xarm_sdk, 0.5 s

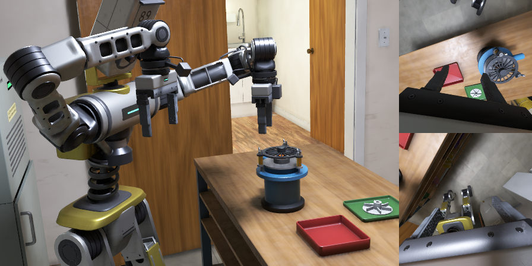R 295 -171 1224, 0 0 -100, 0 -100 0, 110. L 444 136 1153, 0 0 -100, -13 99 0, 70. Base. Camera 894 -1154 1497, -44 86 -25, 90 44 -6
right.set_servo_cartesian([295.4, -170.7, 1223.6, -180.0, 0.0, 0.0])
right.set_gripper_position(850)
left.set_servo_cartesian([443.7, 136.3, 1153.3, -180.0, 0.0, -172.6])
left.set_gripper_position(541)
base.move(0.0, 0.0, 0.0)

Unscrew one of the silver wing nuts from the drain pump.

right.set_servo_cartesian([295.3, -170.6, 1223.7, -180.0, 0.0, 0.0])
left.set_servo_cartesian([418.2, 184.9, 1129.7, -179.9, 0.1, -117.1])
left.set_gripper_position(232)
